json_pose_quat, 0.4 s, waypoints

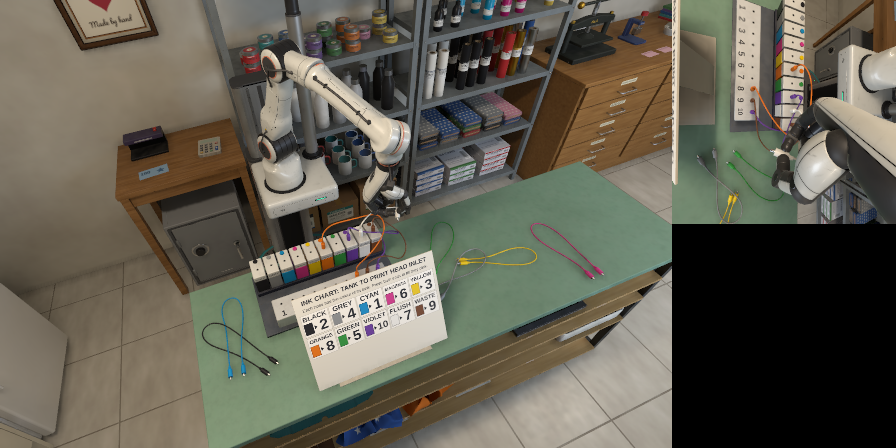R 539 260 1129, 22 53 -82, -54 -63 -56, 0, tips 25 53 154, 26 79 156, 9 64 89, -14 60 79, -31 59 72. Base. Camera 1256 -156 1960, -66 19 -73, 35 93 -7
{"arm": {"position": [0.539, 0.260, 1.129], "rotation": [0.301, -0.904, 0.304, -0.019], "gripper": 0.000, "thumb": [0.025, 0.053, 0.154], "index": [0.026, 0.079, 0.156], "middle": [0.009, 0.064, 0.089], "ring": [-0.014, 0.060, 0.079], "little": [-0.031, 0.059, 0.072]}, "base": [0.000, 0.000, 0.000]}

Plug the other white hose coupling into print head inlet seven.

{"arm": {"position": [0.550, 0.191, 1.127], "rotation": [0.330, -0.808, 0.484, 0.053], "thumb": [0.028, 0.075, 0.142], "index": [0.031, 0.059, 0.144], "ring": [-0.015, 0.061, 0.079]}}
